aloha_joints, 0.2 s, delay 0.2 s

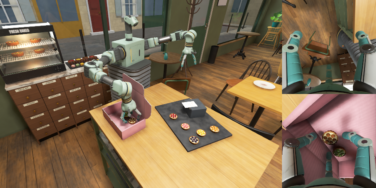R joints 100 70 -110 78 -103 92 -37, 483 -508 48, 4 17 -98, -96 -26 -9, 75, tips 0 -45 146, 41 24 147, -39 22 146. L joints 108 41 -92 93 -118 122 -79, 515 228 209, 0 0 -100, 0 -100 0, 142, tips 0 82 147, 71 -41 147, -71 -41 147. Torso joints 343. Base. Camera 972 -1029 687, -52 66 -54, 79 62 0
[1.884, 0.709, -1.606, 1.626, -2.063, 2.137, -1.377, 1.00, 0.000, 0.082, 0.147, 0.071, -0.041, 0.147, -0.071, -0.041, 0.147, 1.748, 1.220, -1.912, 1.362, -1.789, 1.607, -0.653, 0.53, 0.000, -0.045, 0.146, 0.041, 0.024, 0.147, -0.039, 0.022, 0.146, 0.343, 0.000, 0.000, 0.000]

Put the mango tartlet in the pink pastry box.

[1.884, 0.709, -1.606, 1.626, -2.063, 2.137, -1.377, 1.00, 0.000, 0.082, 0.147, 0.071, -0.041, 0.147, -0.071, -0.041, 0.147, 1.995, 1.225, -1.931, 1.317, -1.909, 1.932, -0.816, 0.52, 0.000, -0.045, 0.146, 0.040, 0.023, 0.147, -0.039, 0.022, 0.146, 0.344, 0.000, 0.000, 0.000]
